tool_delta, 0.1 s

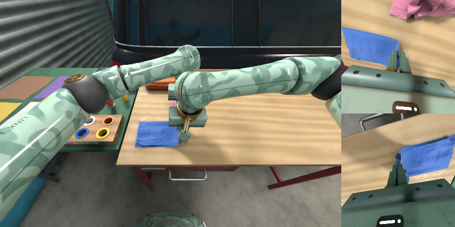R 46 367 232, -4 100 9, -100 -4 0, 2. L 43 366 335, -4 100 -8, 100 4 0, 9. Base. Head 0 49. Camera 1252, 0 75 66, 100 0 0

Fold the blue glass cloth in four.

R499515490502500500498 L498485489497499500498 B500500500 E500499
